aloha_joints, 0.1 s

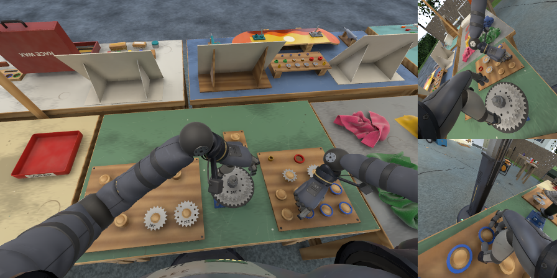R joints 28 65 -68 86 103 -77 -109, 266 -372 13, -24 -11 -97, -51 86 3, 25, tips 17 20 107, 17 74 108, 6 45 63, -10 43 57, -22 41 51. L joints 32 9 -57 115 -137 84 171, 352 -105 200, 1 -1 -100, -14 99 -1, 87, tips 15 4 125, 24 -98 126, 6 -98 125, -10 -40 66, -22 -39 59. Torso joints 849. Base. Head -5 55. Camera 122 -6 720, 57 -5 -82, -8 -100 0
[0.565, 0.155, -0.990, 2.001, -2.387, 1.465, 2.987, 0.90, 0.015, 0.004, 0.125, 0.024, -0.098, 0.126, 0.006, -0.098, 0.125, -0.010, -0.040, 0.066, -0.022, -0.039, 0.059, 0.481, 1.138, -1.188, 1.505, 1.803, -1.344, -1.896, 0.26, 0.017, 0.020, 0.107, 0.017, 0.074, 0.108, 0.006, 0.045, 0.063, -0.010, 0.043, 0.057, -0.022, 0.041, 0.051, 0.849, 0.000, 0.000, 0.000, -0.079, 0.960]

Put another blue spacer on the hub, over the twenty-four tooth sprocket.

[0.551, 0.185, -0.979, 2.034, -2.378, 1.469, 2.984, 0.84, 0.015, 0.000, 0.125, 0.024, -0.095, 0.126, 0.006, -0.093, 0.125, -0.010, -0.040, 0.066, -0.022, -0.039, 0.059, 0.482, 1.154, -1.184, 1.535, 1.805, -1.346, -1.879, 0.10, 0.018, 0.028, 0.105, 0.018, 0.064, 0.105, 0.006, 0.045, 0.062, -0.010, 0.044, 0.056, -0.022, 0.041, 0.052, 0.849, 0.000, 0.000, 0.000, -0.078, 0.960]
